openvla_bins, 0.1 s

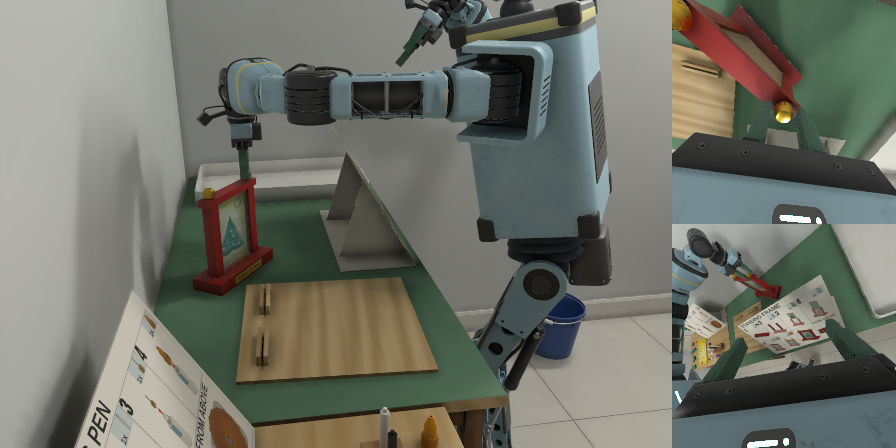R 188 -466 1629, -62 78 -9, -7 6 100, 110. L -217 -125 1409, 1 92 38, -12 -38 92, 34. Base. Camera 652, -1 -93 -38

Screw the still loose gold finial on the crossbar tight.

128 128 128 128 128 128 255 128 128 128 127 89 112 79 128 128 128
